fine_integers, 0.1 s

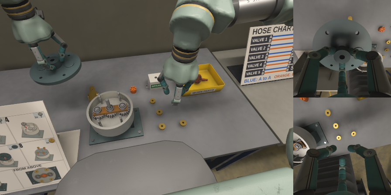R 372 -155 209, 0 0 -100, -72 -69 0, 35, tips 0 -25 147, 22 13 147, -22 13 147. L 547 226 259, 0 0 -100, 50 -87 0, 33, tips 0 25 145, 22 -12 146, -20 -12 146. Camera 101 -13 570, 60 -11 -79, -18 -98 0
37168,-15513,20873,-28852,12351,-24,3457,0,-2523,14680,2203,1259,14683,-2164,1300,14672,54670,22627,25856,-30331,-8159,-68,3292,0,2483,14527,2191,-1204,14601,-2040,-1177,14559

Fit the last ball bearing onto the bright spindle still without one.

35936,-20861,15068,-29690,10178,-11,3473,0,-2530,14678,2250,1282,14718,-2178,1300,14668,50500,17840,25845,-30341,-8156,-21,1840,200,-307,13025,-1399,1116,11801,854,429,12624
